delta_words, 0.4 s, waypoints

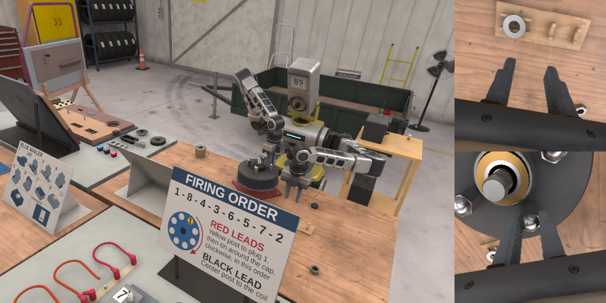R 247 701 1207, 1 100 0, 60 -1 80, 22. L 308 714 965, 0 100 0, 82 1 -57, 36. Base. Camera 865, 3 47 88, 100 -6 0

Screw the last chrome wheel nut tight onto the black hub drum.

R right 0 cw 8 close 22 L up 1 B500500500
